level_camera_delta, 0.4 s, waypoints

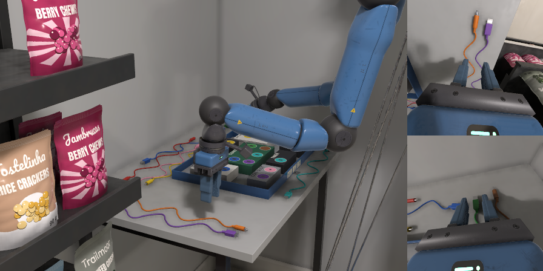R 106 633 2034, -77 50 41, 47 0 88, 33. L 11 579 1218, -5 100 0, -49 -3 -87, 32. Base. Camera 1468, 0 33 95, 100 1 0

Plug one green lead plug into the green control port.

R498518502500499500500 L500500500
